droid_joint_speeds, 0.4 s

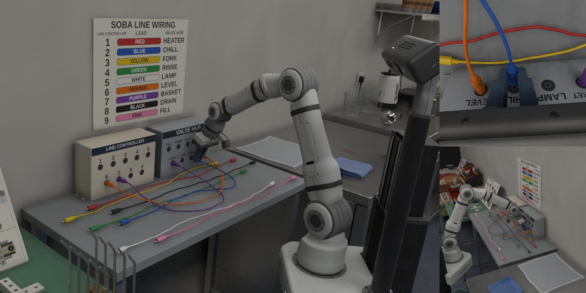R joints 49 21 102 6 33 -13, 464 -441 58, 31 -27 -91, 65 76 0, 12. Torso joints 370. Base. Camera 436 1271 681, -3 -95 -32, -100 0 9

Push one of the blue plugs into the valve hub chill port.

[-0.01, 0.11, -0.17, -0.02, 0.06, 0.03, 1.00, 0.000, 0.000, 0.000, 0.000]
